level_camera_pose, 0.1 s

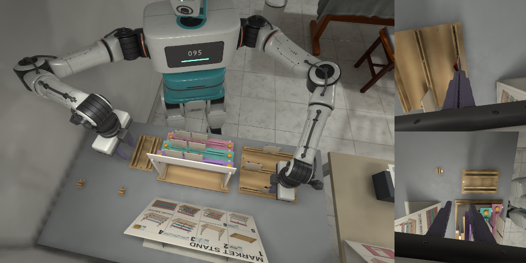R -255 659 274, -1 100 1, 31 0 95, 40. L 286 850 178, 0 100 0, -18 0 -98, 1. Base. Camera 1730, -2 88 47, 100 2 0
R436665319499600501531500595040 L572712295500600500482500402001 B500500500

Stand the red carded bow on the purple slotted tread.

L571706295500600500482500402000
